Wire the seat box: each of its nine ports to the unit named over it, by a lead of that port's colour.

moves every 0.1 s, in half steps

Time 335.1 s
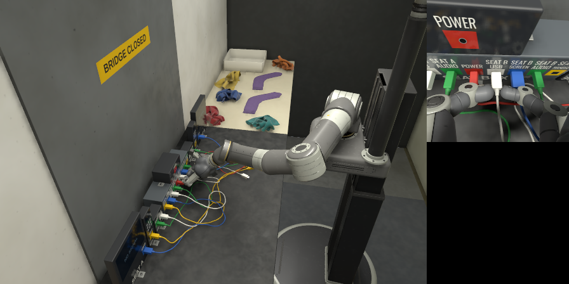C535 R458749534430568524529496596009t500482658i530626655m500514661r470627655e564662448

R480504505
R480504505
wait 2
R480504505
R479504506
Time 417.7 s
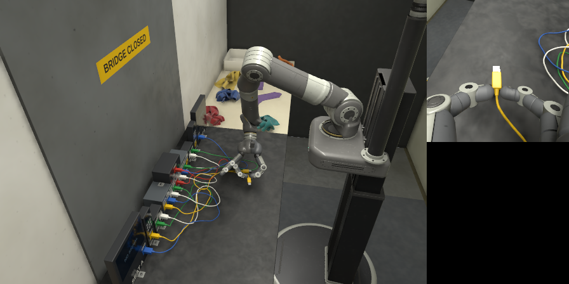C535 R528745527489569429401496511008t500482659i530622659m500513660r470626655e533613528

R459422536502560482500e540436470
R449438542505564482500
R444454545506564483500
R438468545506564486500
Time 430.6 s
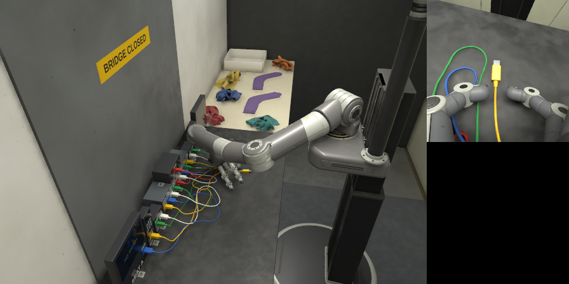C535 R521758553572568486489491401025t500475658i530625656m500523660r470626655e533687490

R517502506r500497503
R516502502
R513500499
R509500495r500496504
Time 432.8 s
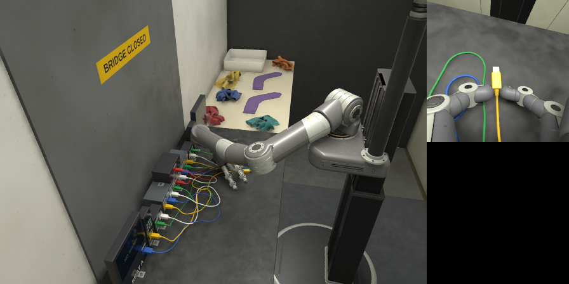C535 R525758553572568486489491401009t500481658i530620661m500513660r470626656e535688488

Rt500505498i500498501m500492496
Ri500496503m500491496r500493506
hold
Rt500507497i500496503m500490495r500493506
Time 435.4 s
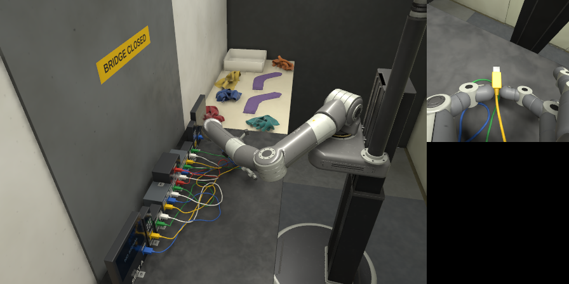C535 R537749560570571505516491402008t500482659i530598675m500513661r470604672e542684474

R519498546501472499500m500473481e506494489
R519500546501472499500t500518488i500500499m500472480r500496502e505492490
R516500546502472496500i500502499r500499500e507502490
R512498541502476496500t500519487m500471479e506504494
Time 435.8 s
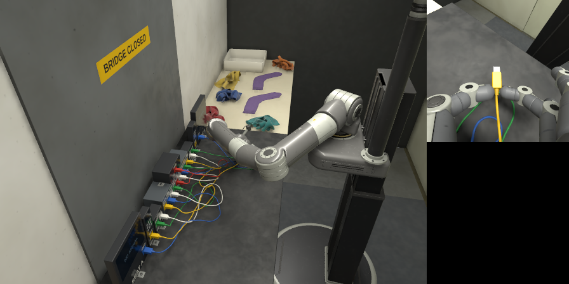C535 R542748572568569522540490409008t500482659i530596676m500513661r470597675e543683472

R509498536503482497500m500470478e503502497
R506498527501488499500t500520487
R502498517501494499500t500519487r500499500
R501496510t500517489i500496501m500474482r500496502
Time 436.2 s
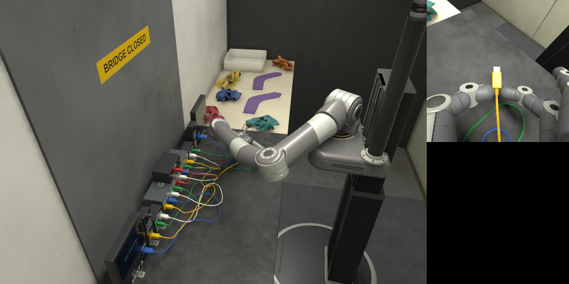C535 R543748578567568529548490413008t500482659i530598675m500513661r470598675e543683472

Rt500513492i500493503m500479487r500493503
R500500500t500511493i500495502m500482489
Ri500498501r500498501
Ri500501500
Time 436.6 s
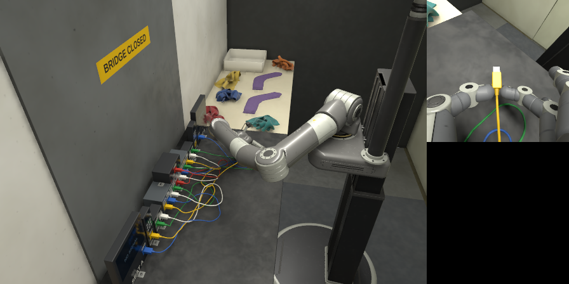C535 R543748578567568530548491413008t500482659i530592677m500513661r470592677e543683472

hold
R499496501500498500500
R491490505501494499500i500501499r500501499
R484484509503484497500
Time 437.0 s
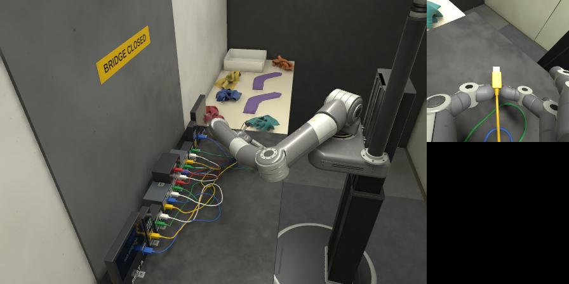C535 R541746579566567533551491415008t500482659i530594677m500513661r470593677e543683472

R479480509502468496500e521494472
R471478511500456492500e529492461
R461478512496446490500t500513492m500479487r500501500
R453480514489442488500t500515490m500476484
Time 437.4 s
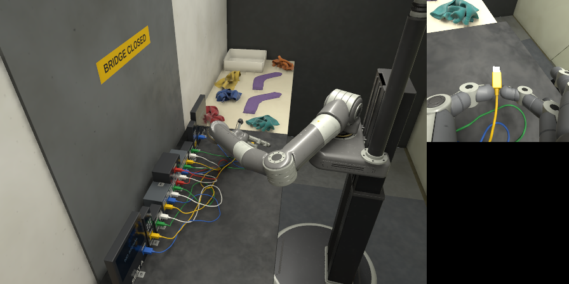C535 R534742582555565553577485438008t500482659i530594676m500513661r470595676e548682465

R449482516483442488500t500517489m500473481e509456478
R447484517478442488500t500519487m500470478e499436484
R449488516475442491500t500521486m500468476e493426493
R450492517473444495500t500522485m500467474e487420504
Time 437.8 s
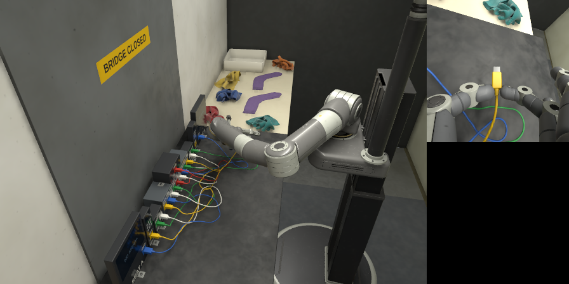C535 R523739585538569561593471475008t500482659i530594676m500513661r470595676e548669462

R449492516470444498500
R451494516472444502500
R454498516474446505500
R457500513477448508500
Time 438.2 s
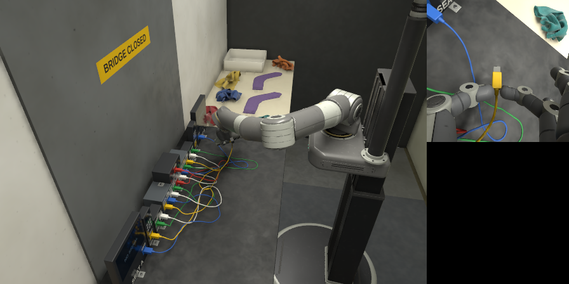C535 R510738589510583555592471527008t500482659i530594676m500513661r470595676e544646468

R461500512481452509500
R469500510486458511500
R473502509490464512500
R476502509493468513500e498410585
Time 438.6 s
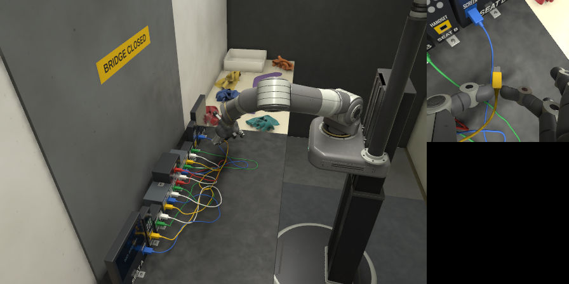C535 R502739591487588546580482557008t500482659i530594676m500513661r470595676e541621484

R479502506494472511500e501432574
R480502505495476510500e500456558
R483502505497478511500e495486530
R483504505497476511500
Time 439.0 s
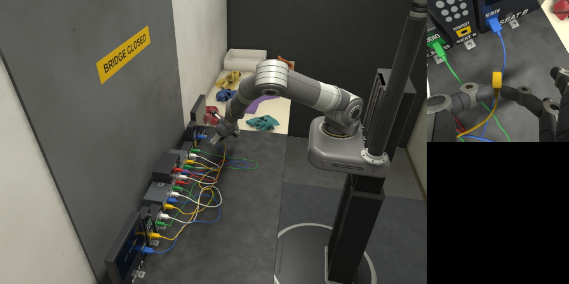C535 R498739592474588540571489570008t500482659i530594676m500513661r470595676e541612496

R480506505500474511500
R477506508502472514500
R476508509504470518500
R473512509505468520500
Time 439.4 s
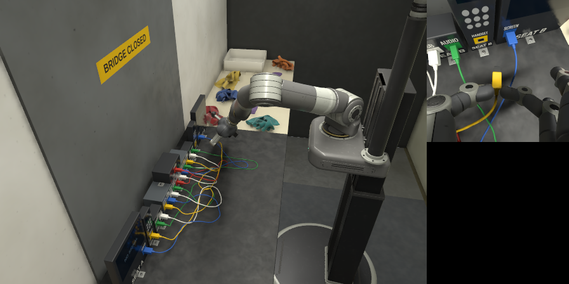C535 R492741594455583533553495585008t500482659i530594676m500513661r470595676e536621494

R470518509508466523500
R469520510511466526500
R471520511513470526500
R474520508512476522500
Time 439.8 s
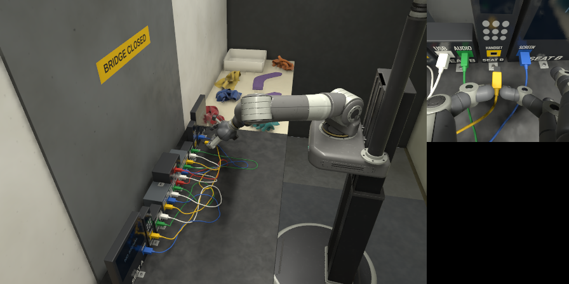C535 R486745595436572527534495594008t500482659i530594676m500513661r470595676e530640494

R476520506508486514500
R480520505504494507500
Rt500520486i500499501m500470478r500498501
Rt500517489i500495502m500474483r500494502
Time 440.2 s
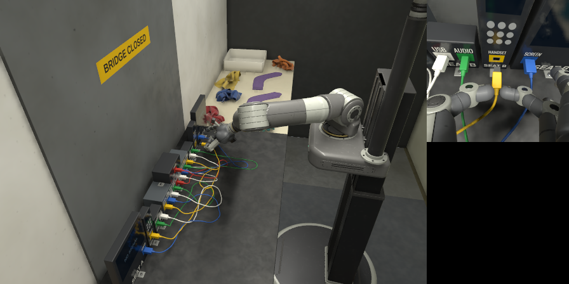C535 R482748596430567526529493596008t500482659i530594676m500513661r470594677e528648496

Rt500514491i500493503m500479487r500493503
Rt500511493i500496502m500483490r500496501
Ri500513494r500514494
R500500500i500520490r500520490
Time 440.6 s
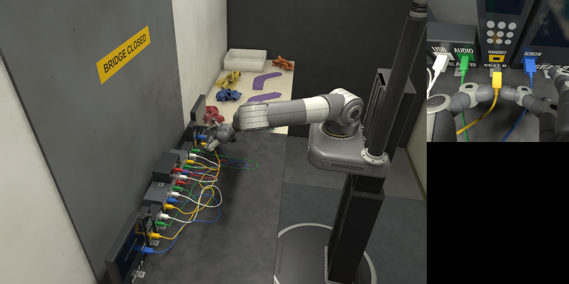C535 R482748596430567526529493596008t500482659i530596676m500513661r470596676e528648496

Ri500520489r500520489
Ri500519488r500519488
Ri500517488r500517487
Ri500514490r500514489
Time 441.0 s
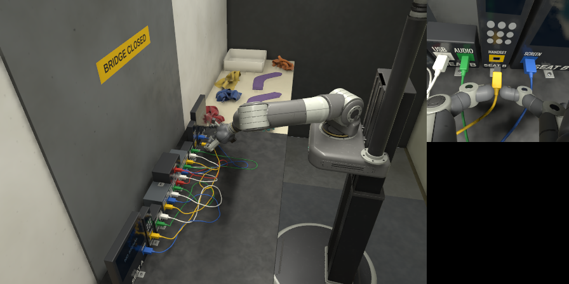C535 R482748596430567526529493596008t500482659i530617663m500513661r470617663e528648496

Ri500509492r500509492
hold
hold
hold
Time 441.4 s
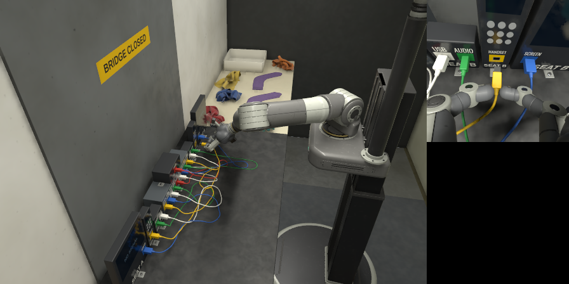C535 R482748596430567526529493596008t500482659i530625656m500513661r470626656e528648496

R490502504497492500500
R481504509496488501500
R481504512496492501500
R486502505
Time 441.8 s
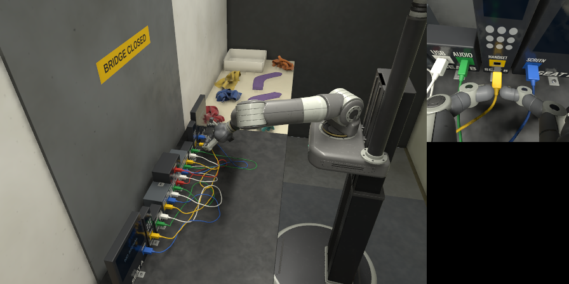C535 R478749598428567520523496597008t500482659i530626655m500513661r470626655e526649501

R492500500
R494500500
hold
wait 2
R499498501
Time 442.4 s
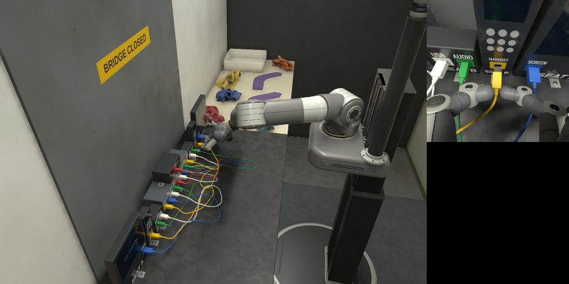C535 R477749598428567520523496597008t500482659i530626655m500513661r470626655e526649501

R497498503
R496500501
R496500501
R496500501
